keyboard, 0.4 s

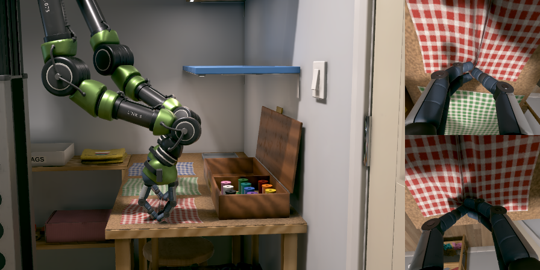R -113 395 1292, 0 100 0, 100 0 6, 0, tips 0 -14 142, 12 -6 143, -12 -3 143. L -121 392 1500, 0 100 0, -100 0 -6, 0, tips 0 6 146, 12 -7 147, -12 -6 147. Base. Camera 410, 0 14 99, 100 1 0

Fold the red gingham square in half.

R> d3 r24 l4 L> r23 l4
